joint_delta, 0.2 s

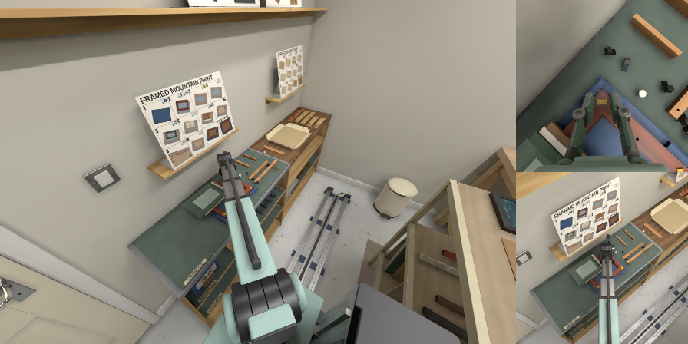R joints 40 83 102 102 -3 -55 6, 632 -500 56, 33 -33 -88, -71 -70 0, 26. Torso joints 664. Base. Head -56 42. Camera 1 100 840, 41 -62 -67, -83 -55 0

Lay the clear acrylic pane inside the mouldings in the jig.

R495523489489493506496500 B500500500
